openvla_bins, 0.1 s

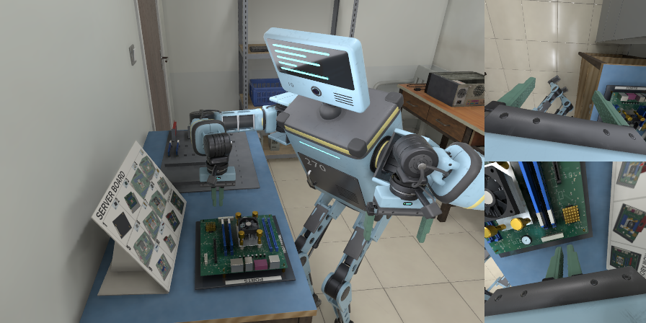R -81 133 1112, -3 88 47, -99 3 -11, 9. L 351 170 780, 2 88 48, -100 -2 8, 110. Base. Camera 751, -1 -88 -48

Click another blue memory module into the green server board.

121 119 143 128 129 128 23 128 128 128 128 128 128 255 128 128 128
